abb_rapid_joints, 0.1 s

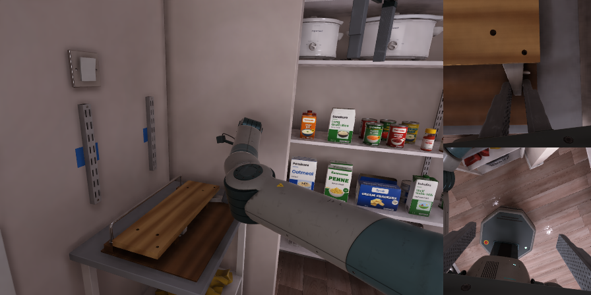R joints 160 8 -120 68 -22 107 -129, 441 -35 1292, 0 0 -100, 0 -100 0, 128. L joints 87 6 -74 58 64 -100 84, 794 61 821, 21 16 -97, 60 -80 0, 19. Torso joints 510. Base. Camera 184 609 1238, 73 -62 -27, -64 -77 3
T_ROB_R: MoveAbsJ [160.3,7.7,-120.1,67.7,-21.9,107.4,-129.0], vmax, fine, tool0;
T_ROB_R: g_MoveTo 128.0;
T_ROB_L: MoveAbsJ [87.2,6.2,-74.2,57.7,63.8,-100.2,83.8], vmax, fine, tool0;
T_ROB_L: g_MoveTo 18.9;
Set_torso [509.9];
Set_base [0.0,0.0,0.0];

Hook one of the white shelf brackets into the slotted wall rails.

T_ROB_L: MoveAbsJ [86.3,10.3,-73.8,65.0,64.9,-99.1,75.9], vmax, fine, tool0;
T_ROB_L: g_MoveTo 0.2;
Set_base [0.1,0.2,0.0];
